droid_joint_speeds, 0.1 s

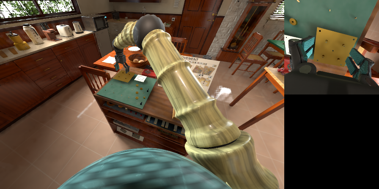R joints 119 -15 14 52 -6 -67 54, 946 87 119, -1 0 -100, 52 85 -1, 102. Torso joints 606. Base. Camera 131 -9 606, 70 -8 -71, -11 -99 0

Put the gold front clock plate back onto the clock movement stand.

[-0.19, -0.05, -0.02, -0.21, -0.05, -0.02, -0.11, 0.09, 0.001, 0.000, 0.000, 0.00]
